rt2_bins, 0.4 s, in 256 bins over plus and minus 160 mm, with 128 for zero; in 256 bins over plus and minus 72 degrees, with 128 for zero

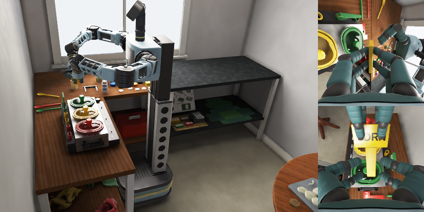R 453 -16 273, -1 71 -70, 100 0 -1, 33, tips 19 -25 109, 19 25 109, -19 25 109, -19 -25 109. L 453 42 311, 0 -70 -72, 0 -72 70, 1, tips 19 9 130, 19 -9 130, -19 -9 130, -19 8 130. Base. Camera 576 1622 1013, -34 -80 -49, -93 35 6

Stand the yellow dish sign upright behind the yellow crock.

0 128 118 138 128 128 128 178 128 128 128 128 128 128 128 128 128 128 128 128 128 128 128 128 128 128 254 128 128 128 128 128 128 128 128 128 128 128 128 128 128 128
